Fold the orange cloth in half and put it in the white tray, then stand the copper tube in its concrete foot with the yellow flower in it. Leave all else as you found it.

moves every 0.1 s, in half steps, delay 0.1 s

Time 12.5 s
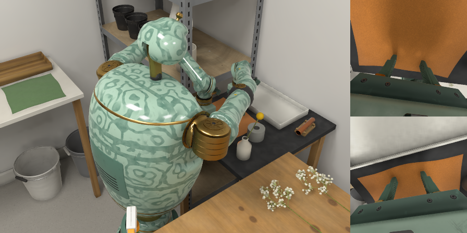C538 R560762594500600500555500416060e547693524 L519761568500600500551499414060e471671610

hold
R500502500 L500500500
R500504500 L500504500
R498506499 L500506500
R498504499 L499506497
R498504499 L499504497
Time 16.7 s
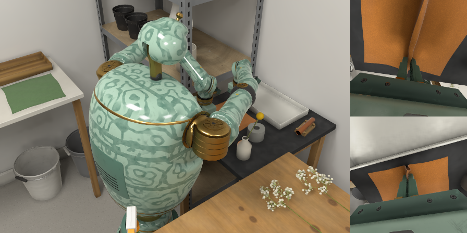C538 R560759595499600501555502416002e549692524 L519759568499600502552502415009e472669609

R499458497505500504500 L499458497505500504500
R498470499 L500470500505500504500
R500482500 L500482500
R500492500502500501500 L500490500
hold
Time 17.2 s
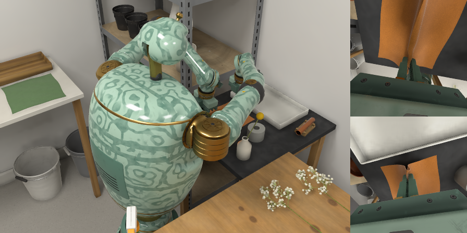C538 R560751595497600504555505416002e555686521 L519751568496600506552507415009e473662607

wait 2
R498498499
L498498499
R500490500 L499490497502500501500
R501478498501500503500 L499478497504500502500
R499456497505500504500 L500458500505500504500
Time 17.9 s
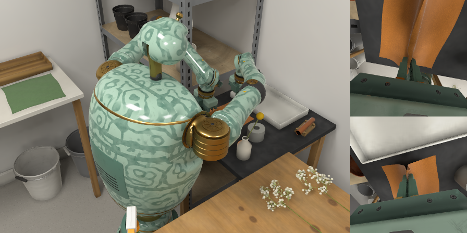C538 R560750595497600505555506416002e556686520 L519750568496600506552507415009e473661606

R501440498508500506500 L500440500507500505500
R505430498510504507500 L503430503510504507500
R509430495513510510500 L505430509513508510500
R518440493515516511500 L509438519515514511500
R528452490517522512500 L513450525517520512500
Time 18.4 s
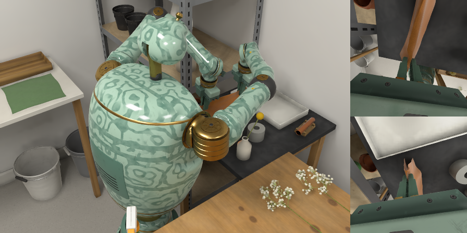C538 R561734594491599513551516416002e565678515 L519734569491599514549517414009e473648601

R533460490517528512500 L516460533519524512500
R535464489516530513500 L517466536519526512500
R538468488519530512500 L522468540519528511500
R540474489519530511500 L527472540519528511500
R544480488519530511500 L535480541521528507500
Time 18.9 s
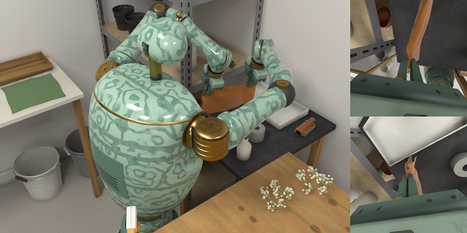C538 R570723591487594532526534410002e577676502 L524723578486593533526535410009e476642595

R549488488520530509500 L543488542522528505500
R550494489522532505500 L548494545523528503500
R552498490523532503500e527534448 L553496544523528501500
R553496488523530503500 L557498544522528501500
R553498488523530503500 L558500542522528501500
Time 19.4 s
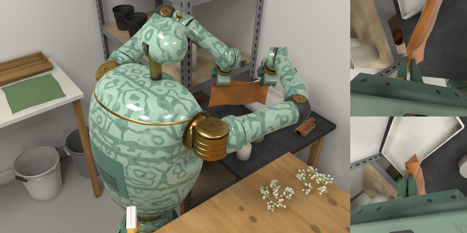C538 R584720589493585553497553415002e586682488 L536720590492584554500554416009e482645592

R550498489521532502500 L561500541522528499500
R549500488522532501500 L562500542524530495500
R549500488523530497500 L567500542523530492500
R546504489522530494500 L570502539522528490500
R546504489521530492500 L573504538520528489500
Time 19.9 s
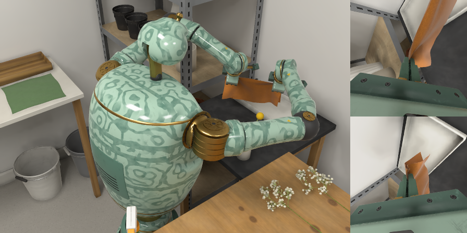C538 R598720585510572569474569432002e590690476 L553720602509571570480570431002e487653591

R544502488521532492500 L573504538520530489500
R543502490521532492500 L572504540521530487500
R544506493520530493500 L574506540519528486500
R546510500518528494500 L575510543515528489500
R545514511513524495500 L575516548512526492500
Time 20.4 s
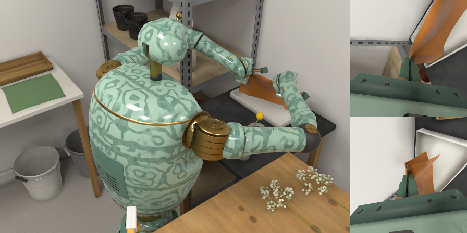C538 R610721583535556575463582456002e590697470 L573721613533555576472583452002e491664592

R546520524509522495500e488514534 L573522553508522492500
R546526530506520496500e491484546 L571524557505520493500
R541524531503518497500e493466547 L566524554502518494500
R537518525501516498500e492468544 L556522546502514496500
R528512516501510498500e492480534 L539514532502510496500
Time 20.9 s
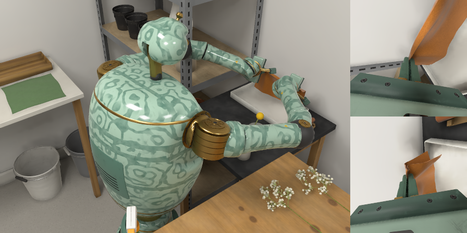C538 R623727590551549571458586471002e588697479 L593727627550548572468587463002e496678588

R516506509501506498500e494490519 L522508520502508496500
R506500502 L509502510
R501498498500502500500
R501498498
hold
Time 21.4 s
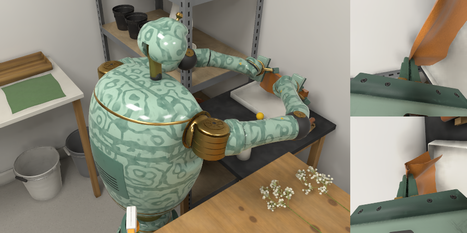C538 R627729593556547568458587474002e586694484 L599729632554547569467588466002e500685582

hold
hold
hold
hold
hold
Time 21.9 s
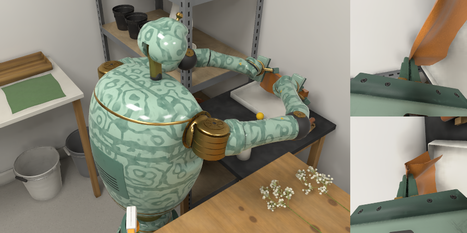C538 R627729593556547568457587474002e586694484 L599729632555547569467588466002e500685582

hold
hold
hold
hold
R498504499 L497506503
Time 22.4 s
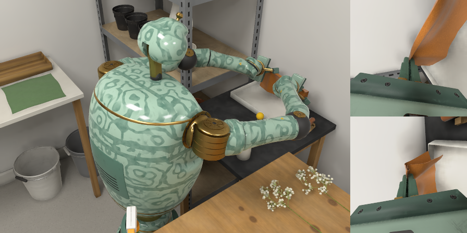C538 R627729593556547568457587474002e586694484 L599729632555547569467588466002e500685582

R494510499499500502500e500492504 L491512505
R486518498496500505500 L484520502497500503500
R476524494494500508500 L475526498494500508500
R465532485489500515500 L464534489490498513500
R460536476485500520500 L459538480485498520500
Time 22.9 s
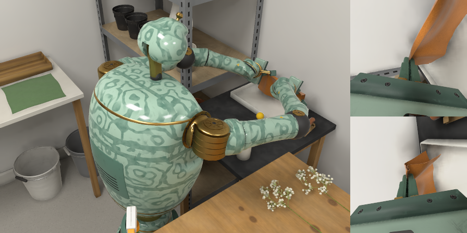C538 R623734592553552567453584472002e586694485 L595734632553551568463586464002e498685585

R460538472482500523500 L456538477483500523500
R461542470480500526500 L456542475480500526500
R464544472479502528500 L462546477480498526500
R467548475479502528500 L464548478479498528500e504510495
R467548475479500528500 L466548479479498528500e507514490
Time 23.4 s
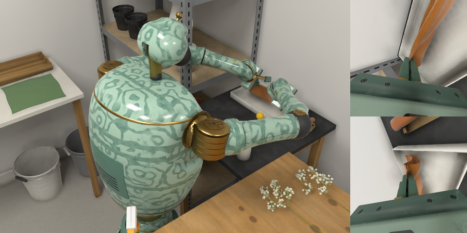C538 R613746586540573556436566460002e587693484 L585746625539572558446569451002e494684590

R467546475482500527500 L466548479482500527500e508520486
R471540477483500525500 L469544480483500525500e508522482
R474536480484498522500 L472536484484498522500
R482526486488498517500 L479528489489498515500
R489514491492500509500 L488516493494500508500
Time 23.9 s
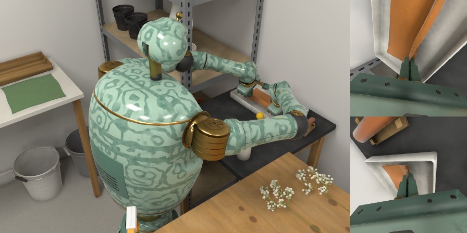C538 R605757581521587544424543451002e585695486 L577757620521586546433547442002e497689586

R494506493496500505500 L493508497496500505500
hold
R499498497 L497500501500498500500
R499498497
hold
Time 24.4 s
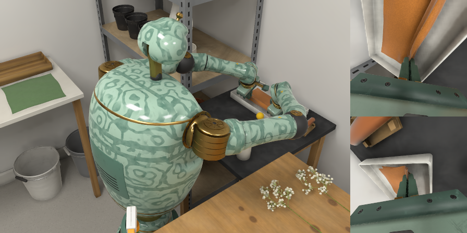C538 R604759580519589542423540450002e585695487 L577759619518588544432543441002e497691585

R499498497500500500524 L497500503500500500523
hold
hold
hold
L501498498
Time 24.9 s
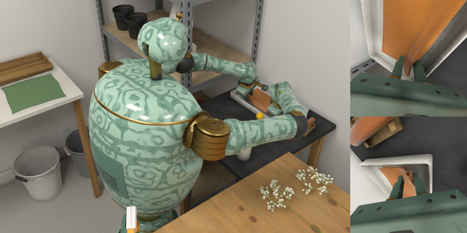C538 R605758580519589542423540450026e585695486 L576759620518588544432543441025e497691586

R499494497 L502492496
R501486494 L502486494
R505472489 L504472491
R508464486 L506462485
R510458482 L510458482
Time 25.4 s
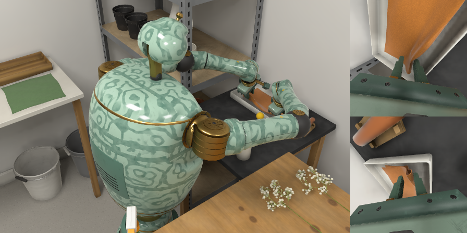C538 R605754578519589542423540450026e586693485 L577754618518588544432543441025e497689586

R509458484 L510460482
R506470487 L506470487
R503482493 L503482493
R501492498 L502490496
R500496500
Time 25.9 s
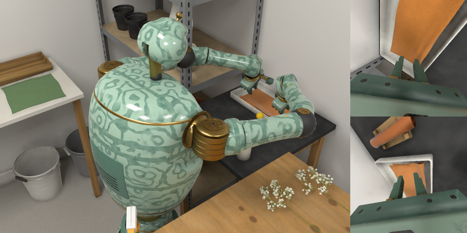C538 R607747575519589542423540450026e589689481 L579747615518588544432543441025e498684585

hold
L498500499
R501498498500502500524 L498498499500500500534
R506490496500504500500 L500490496
R516478494501508503500 L503480493501500498500
R531458489505518504500 L506460487
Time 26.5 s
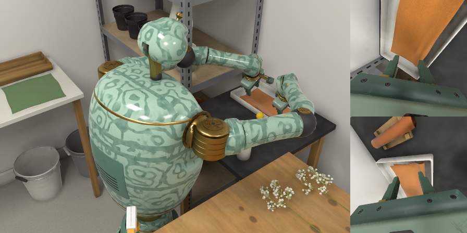C538 R608746575519589542422540451050e589688481 L579746615518588544432543441060e498684585

R544440484508526508500 L508442482503500499500
R556424481509532508500 L511428474503500497500
R566416478511536509500 L514420471502500496500e506452487
R567414476511538509500 L514416471502502496500
R567414475511538509500 L513416471
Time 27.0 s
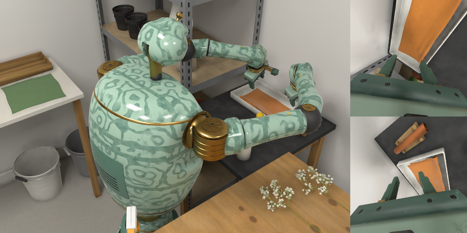C538 R621729571523587543410537475050e590681477 L582730609521587545433546442059e499675584

R564418477511538509500 L513418471501502498500
R555430478511538509500 L514424473503500497500
R535460478515540511500 L511440481503500497500
R516496478518542510500 L506458485
R491538481519542511500 L504474491
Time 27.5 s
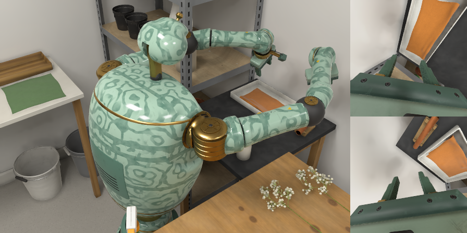C538 R636711564530585544405527514050e591674475 L586710602523585547433549444059e500665578

R470568483521542511500
R461584483524544510500 L499496497
R459586484524544510500 L498498499
R461578483522540509500
R467568486518534508500
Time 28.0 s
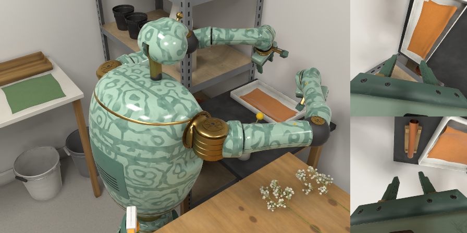C538 R630728559541579546417511555050e593686464 L586706601523585547433549444059e501664577

R476548490512524507500
R483528493508514506500
R493512497
R496504498502502501500
hold
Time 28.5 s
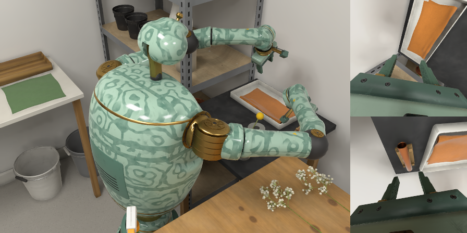C538 R624740557545576546429500570050e592693460 L586706601523585547433549444059e501664577

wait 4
L498498499
hold
hold
R501508503
R503522503
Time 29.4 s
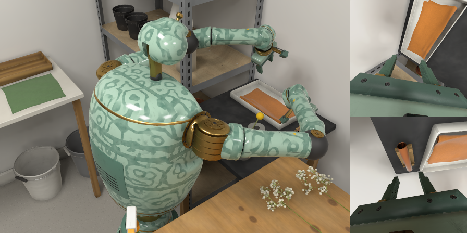C538 R625740557545576546429499571050e592693460 L586706601523585547433549444059e501664577

R506540507
R509554508
R511558509500498500500
R509554510
R506542507
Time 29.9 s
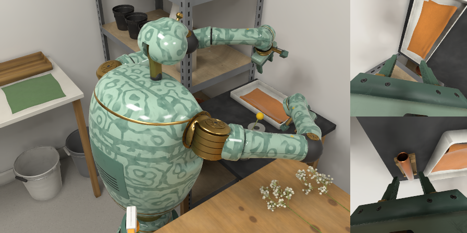C538 R627753559545577546429500570050e591699463 L586706601523585547433549444059e501664577

R503528503
R504516502
R502508501 L499498497
hold
hold
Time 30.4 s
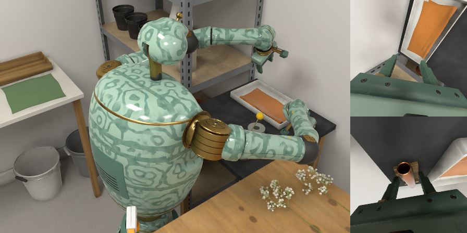C538 R628759560545576546429499570050e589703466 L586706601523585547433549444059e501664577

hold
R498500499498500499460
R498500499498500499460
R500502500500500500460
R500502500500500500477
R500502500500500500500
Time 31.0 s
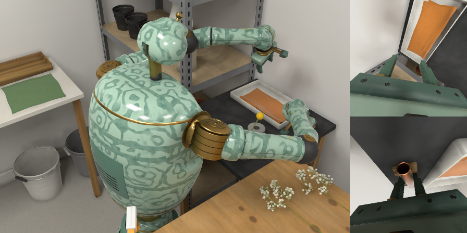C538 R628759561545576546429500570023e589703466 L586706601523585547433549444059e501664577

hold
R501494498
R499484497
R493466491498502504500
R483448478498506510500
R470440459496510520500
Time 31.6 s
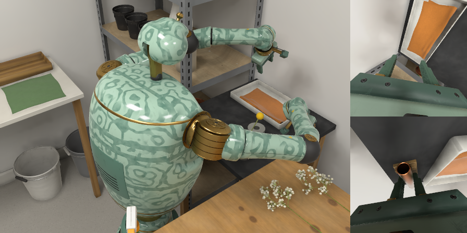C538 R628756560545577545429500571023e590702465 L586706601523585547433549444059e501664577

R452444438492514529500 L498498499
R441450420488518538500e511452448
R434454411486520542500
R429458406487520545500
R425458405487522546500
